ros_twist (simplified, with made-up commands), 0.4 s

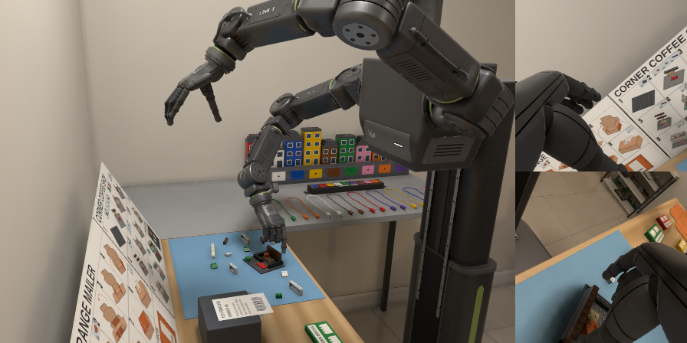R 327 -196 853, 0 0 -100, -30 95 0, 51, tips 13 -4 104, 12 83 105, 5 37 62, -8 34 54, -18 33 48. L 568 -22 1250, 0 0 -100, -100 0 0, 81, tips 13 10 103, 18 -89 104, 3 -90 105, -11 -90 102, -24 -88 86. Base. Camera 697 897 1412, -27 -92 -29, -96 27 1

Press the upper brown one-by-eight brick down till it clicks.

right_twist: {linear: {x: 0.025, y: -0.064, z: 0.007}, angular: {x: -0.28, y: 0.14, z: 0.00}}
right_gripper: {position: 0.041}
right_thumb: {thumb_x: 0.000, thumb_y: 0.020, thumb_z: 0.000}
right_index: {index_x: 0.000, index_y: -0.017, index_z: 0.000}
right_middle: {middle_x: 0.000, middle_y: 0.000, middle_z: 0.000}
right_ring: {ring_x: 0.000, ring_y: 0.000, ring_z: 0.000}
right_little: {little_x: 0.002, little_y: 0.000, little_z: 0.003}
left_twist: {linear: {x: 0.000, y: 0.000, z: 0.000}, angular: {x: 0.00, y: 0.00, z: 0.00}}
left_gripper: {position: 0.081}
left_thumb: {thumb_x: 0.000, thumb_y: 0.000, thumb_z: 0.000}
left_index: {index_x: 0.000, index_y: 0.000, index_z: 0.000}
left_middle: {middle_x: 0.000, middle_y: 0.000, middle_z: 0.000}
left_ring: {ring_x: 0.000, ring_y: 0.000, ring_z: 0.000}
left_little: {little_x: 0.000, little_y: 0.000, little_z: 0.000}
cmd_vel: {linear: {x: 0.000, y: 0.000}, angular: {z: 0.000}}
